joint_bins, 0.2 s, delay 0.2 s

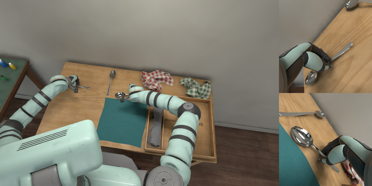R joints 76 36 -92 85 52 -56 91, 555 -59 13, 0 0 -100, 97 26 0, 6, tips 13 30 105, 18 48 105, 3 49 105. L joints 32 44 -29 89 51 -70 53, 560 289 13, 0 0 -100, -100 1 0, 5, tips 13 -31 104, 18 -49 105, 3 -49 105. Torso joints 268. Base. Camera 52 -138 985, 47 3 -88, 14 -99 3

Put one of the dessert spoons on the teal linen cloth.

128 128 128 128 128 128 128 0 128 133 126 128 125 127 128 126 127 128 128 128 128 128 128 128 0 128 131 129 129 126 129 128 127 128 128 128 128 128
